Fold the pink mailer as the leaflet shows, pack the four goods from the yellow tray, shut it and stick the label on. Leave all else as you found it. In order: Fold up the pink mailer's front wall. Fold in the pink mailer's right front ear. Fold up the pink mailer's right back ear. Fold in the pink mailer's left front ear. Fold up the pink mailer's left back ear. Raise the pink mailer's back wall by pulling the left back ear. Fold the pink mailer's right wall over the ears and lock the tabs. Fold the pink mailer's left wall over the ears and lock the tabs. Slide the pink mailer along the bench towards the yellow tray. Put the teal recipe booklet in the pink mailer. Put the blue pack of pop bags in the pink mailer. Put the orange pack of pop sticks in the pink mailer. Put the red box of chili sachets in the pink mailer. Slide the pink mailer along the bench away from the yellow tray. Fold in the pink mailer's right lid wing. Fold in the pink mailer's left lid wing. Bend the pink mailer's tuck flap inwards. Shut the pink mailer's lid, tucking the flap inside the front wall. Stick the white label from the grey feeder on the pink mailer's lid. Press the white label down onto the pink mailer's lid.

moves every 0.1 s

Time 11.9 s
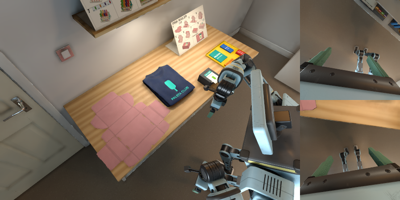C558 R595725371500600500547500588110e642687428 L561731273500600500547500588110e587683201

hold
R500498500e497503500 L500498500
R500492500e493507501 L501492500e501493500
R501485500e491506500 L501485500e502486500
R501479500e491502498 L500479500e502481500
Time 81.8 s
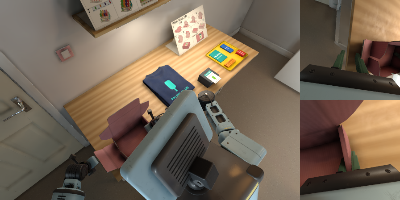C558 R495769362467589532576505565009e583710376 L421752300510591541577467555033e418697202

R499506501504500499500 L522469521496498504500
R499506501504500499500 L528474526497498503500
L533483530498499502500e499489538
L535491532500500502500
R499506501503500501500 L532503530503500503500
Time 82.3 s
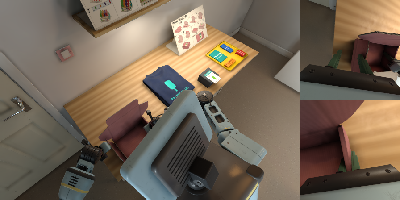C558 R495769362470589535576500565009e580710376 L438738314503593536577475558050e418691220

L528512526506500504500
L522519520507501505500
L517522516507501506500
L515524513505500506500
L512525510503499507500e504509516
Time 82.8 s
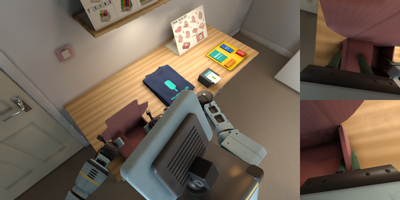C558 R495769362470589535576500565009e580710376 L449746324495589546580476555050e419697230

R499506502502501502500 L507524506500497509500
L504525501496495511500
L502527499493493512500
L501527498491493512490
L498524497493495507500
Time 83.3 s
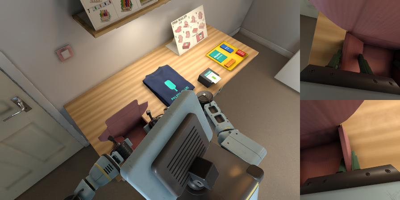C558 R495769362470589535576500565009e580710376 L453758326475588541578493563051e423701243

L494520495497498503475
L494515494
L495509495499501499470
L494505495
L493504494e497496494
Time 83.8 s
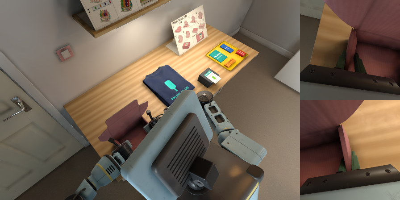C558 R495769362470589535576500565009e580710376 L450763324470587538576498565024e423703241

L494503494
L494502496
L495502497
L495503497497500501490
L495509498497500501491
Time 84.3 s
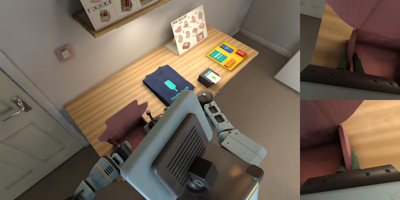C558 R495769362470589535576500565009e580710376 L450763323471588538576497565017e422702240

L495515499
L495521499
L495526499
L496526498497500501500
L496523498
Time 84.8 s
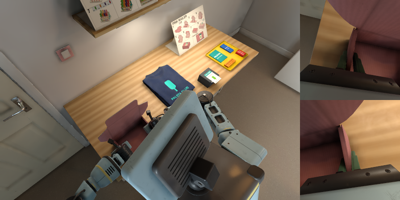C558 R495769362470589535576500565009e580710376 L449765324469587538575498566019e423704241

hold
hold
hold
hold
L498507498497501499492
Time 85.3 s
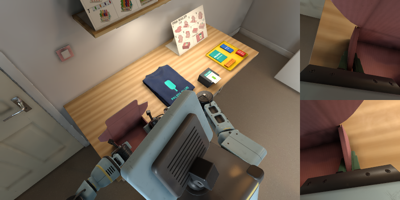C558 R495769362470589535576500565009e580710376 L449767323469587537575498566015e423704241

L498501498
L498498497498501500493
L498496498500501500495
L497495498500501500495
L497496499500501499495
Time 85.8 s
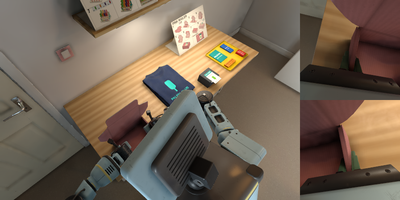C558 R495769362469589534575501566009e580710376 L448766323468588535575501566009e423704241

L497498499
hold
hold
L498502500501501499507
L499506501
L499510501e500502499
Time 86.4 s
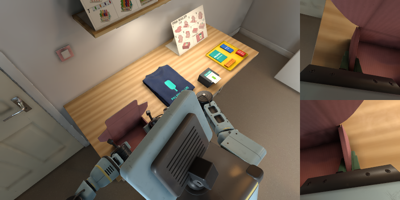C558 R495769362470589535576500565009e580710376 L448767323469588536576500566009e423704241

L500512501
L501513501
L501513500499501499509
hold
L500511501
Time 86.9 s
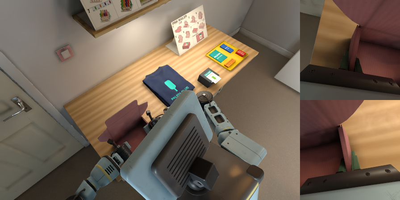C558 R495769362470589535576500565009e580710376 L448768323470589535575500566010e423704241

hold
hold
R499501501500500500500
hold
hold
hold
R499501501500500500500
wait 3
R499501501500500500519 L500507501501500501490
R500499501 L501504500
R504489498502501502500 L501501500
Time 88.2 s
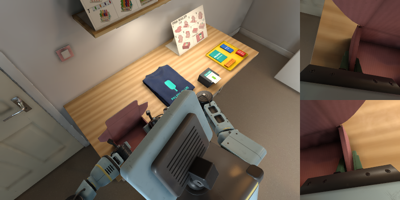C558 R495769362470589534576500566024e580710376 L448768323470589534575500566009e423704241

R508476495 L501499500
R511459491498500498500
R513449492494500494500e502470505 L499500500501500501500
R523456506493500494500e518472506 L499500500
R534469523494500494500e538478507
